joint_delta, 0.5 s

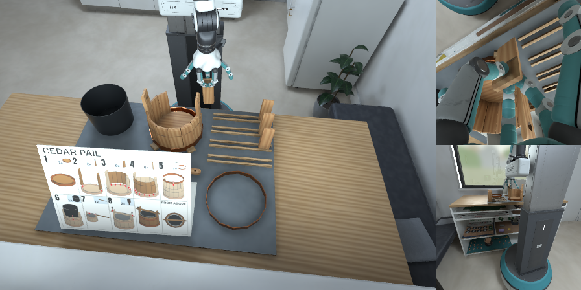R joints -15 22 135 1 23 10, 412 96 1012, 0 1 -100, 100 6 0, 7, tips 0 -13 146, 90 -29 145, 6 9 146, -6 9 146, -97 -31 142. Torso joints 841. Base. Camera 1164 150 1704, -56 -1 -83, -3 100 2

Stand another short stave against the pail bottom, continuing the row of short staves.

R695505526490469268493t500512493i500500500m494491493r506491494l497499498 B500500500
